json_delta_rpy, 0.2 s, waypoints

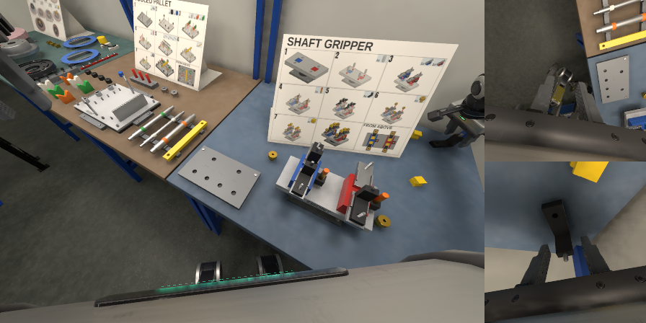R 418 -739 35, -2 -48 -88, 100 -5 0, 48. L 345 285 282, 0 0 -100, 42 -91 1, 34. Base. Head -6 54. Camera 112 -7 426, 58 -6 -81, -10 -100 0

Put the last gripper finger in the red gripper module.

{"right": {"position": {"x": -0.2, "y": -0.1, "z": 0.1}, "rotation": {"roll": 0.5, "pitch": 0.0, "yaw": 0.2}, "grip": 0.07}, "left": {"position": {"x": -0.9, "y": 0.7, "z": 0.0}}, "base": {"forward": -0.1, "left": 0.0, "turn_left": 0.0}, "head": {"pan": 0.0, "tilt": -0.2}}
